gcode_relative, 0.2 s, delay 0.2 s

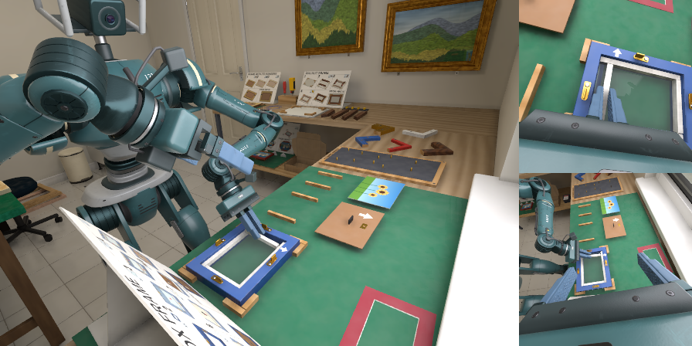R 548 -105 342, 3 74 -67, 100 2 7, 110. L 447 78 45, 64 0 -77, 0 -100 1, 10. Base. Camera 857 -356 496, -60 68 -42, 77 63 -9

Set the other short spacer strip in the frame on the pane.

T2 G91 G1 X-0.6 Y-0.1 Z-2.4 A-0.2 B-2.4 C0.0 S0.0
